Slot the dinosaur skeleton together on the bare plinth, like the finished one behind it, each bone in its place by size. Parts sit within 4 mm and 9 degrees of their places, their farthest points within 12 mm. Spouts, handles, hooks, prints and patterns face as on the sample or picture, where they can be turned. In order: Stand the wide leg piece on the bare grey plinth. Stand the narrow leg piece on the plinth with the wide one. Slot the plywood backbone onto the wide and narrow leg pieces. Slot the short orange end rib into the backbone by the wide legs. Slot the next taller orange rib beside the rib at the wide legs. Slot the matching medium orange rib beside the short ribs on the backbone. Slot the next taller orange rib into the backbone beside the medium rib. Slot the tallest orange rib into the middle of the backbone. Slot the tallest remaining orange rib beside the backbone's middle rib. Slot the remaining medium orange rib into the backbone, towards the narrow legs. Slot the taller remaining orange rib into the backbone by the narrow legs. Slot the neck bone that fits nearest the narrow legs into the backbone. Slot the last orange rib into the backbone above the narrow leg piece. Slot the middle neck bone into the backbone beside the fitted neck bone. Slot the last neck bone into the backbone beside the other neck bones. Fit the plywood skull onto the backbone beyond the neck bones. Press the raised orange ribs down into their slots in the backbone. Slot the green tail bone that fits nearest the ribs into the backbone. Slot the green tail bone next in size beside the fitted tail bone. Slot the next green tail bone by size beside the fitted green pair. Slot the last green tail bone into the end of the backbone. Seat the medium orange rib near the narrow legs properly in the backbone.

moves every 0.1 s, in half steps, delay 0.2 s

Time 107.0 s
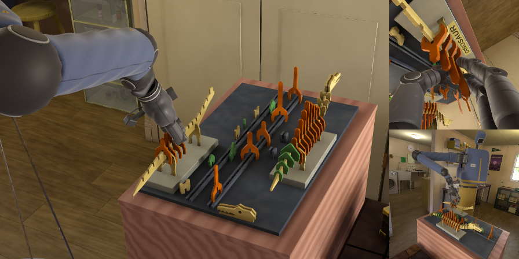C533 R479705568526587542456472585000t500488675i515514678m485505676e434590432

R499498502
hold
hold
hold
Rt500505499i500490497
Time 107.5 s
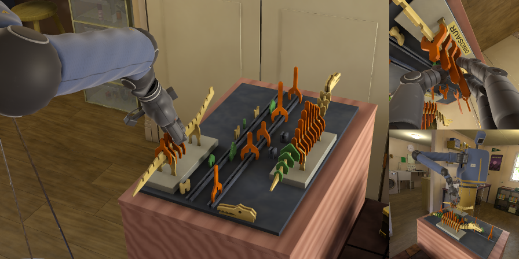C533 R479705568526587541457472586000t500488676i515513678m485505676e434590433

R498498501500502500500t500502499i500496499
Rt500499500i500501500m500501500
Rt500498500i500502500m500502500
Rt500497499i500503499m500504500
Rt500496499i500503499m500505500
R497498503t500497500i500503500
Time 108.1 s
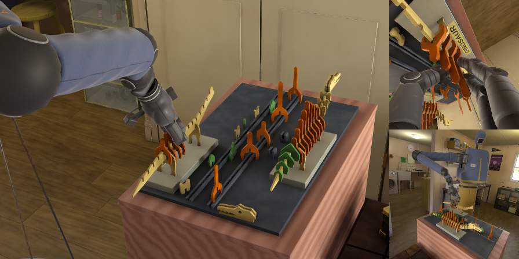C533 R479705568526587541458472586002t500486676i515515679m485506675e434590433

Rm500504501
Rt500499501i500501500m500505502
Rt500499501i500499500m500505502
Rm500505502
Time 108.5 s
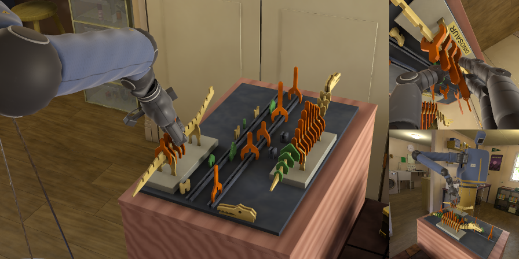C533 R479705568526587541458472586009t500483676i515518678m485511676e434590433

Rm500503501
Rt500499500
R499490502m500501500
R498482501t500498500i500502500m500503500
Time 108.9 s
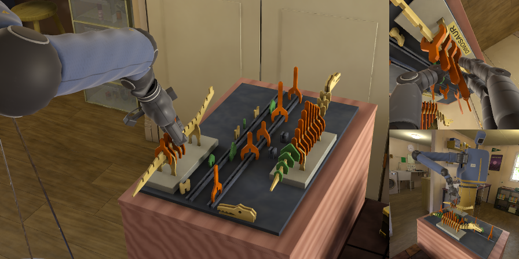C533 R479705568526587541458472586013t500482676i515517678m485516678e434590433

R496466501t500497500i500503500m500504500
R497450503t500497500
R502434506
R510420512500496500500
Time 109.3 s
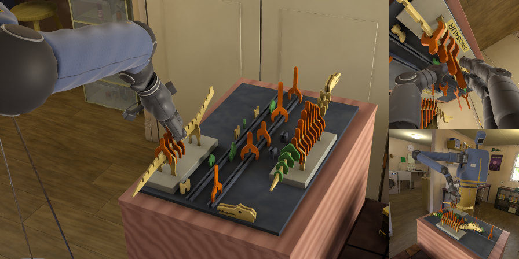C533 R478698568526587541458472586018t500479677i515520678m485520678e433588431

R527426522498490501500
R545442533498486501500e538472523
R568460549500482500500
R586476561501476502500
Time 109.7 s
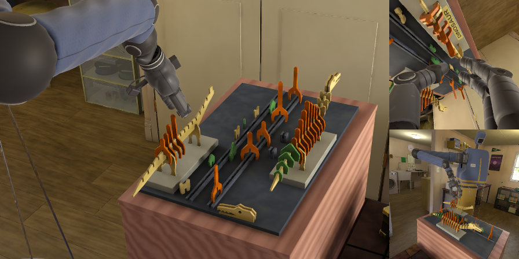C533 R484684572524587542452473583020t500478677i515520678m485520678e437583434

R596488569501472502500
R602494573500472500500e584488570
R602496573500472500500e587486579
R604494575500470500500e585492588
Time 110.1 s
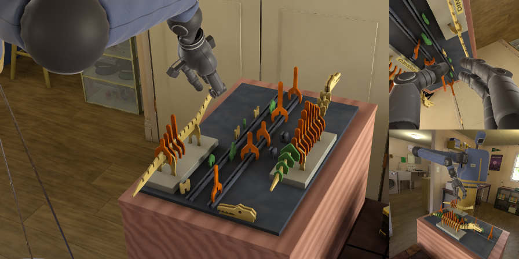C533 R505681587513588546437471572020t500478677i515520678m485520678e455579448

R604496575500470500500e582492593
R604500573500470500500e579494596
R603494571499472498500e574488600
R597500570499474498500e570492607
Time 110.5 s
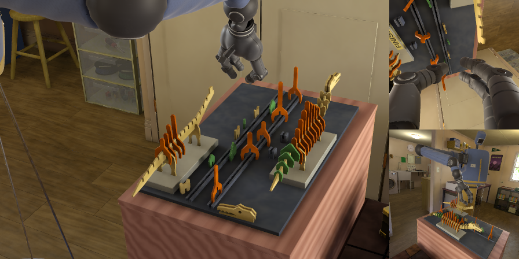C533 R528681603501588548422470555020t500478677i515520678m485520678e474577470

R581514560499478498500e558504602
R565522548499482498500e546510589
R542536532499488498500e532516564
R526546520499492498500
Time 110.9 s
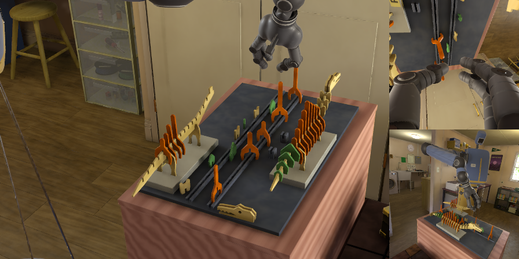C533 R547684616492588548413470540020t500478677i515520678m485520678e487576492

R511538509
R501524502
R496510499
hold
